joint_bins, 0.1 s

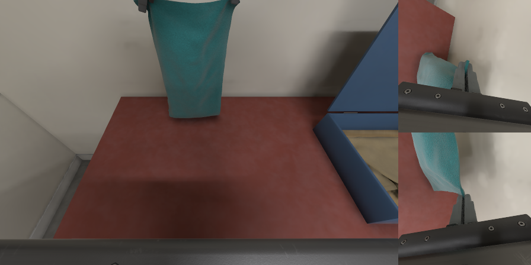R joints 139 11 -116 73 -61 27 67, 662 -98 477, 53 20 -82, 84 -1 54, 2. L joints 144 -9 -140 66 -71 32 67, 661 153 460, 51 37 -78, 84 0 54, 3. Torso joints 697. Base. Head 0 52. Camera 126 0 578, 62 0 -79, 0 -100 0

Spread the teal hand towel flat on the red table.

129 131 127 139 132 124 136 6 129 131 132 139 128 123 135 1 128 128 128 128 128 128
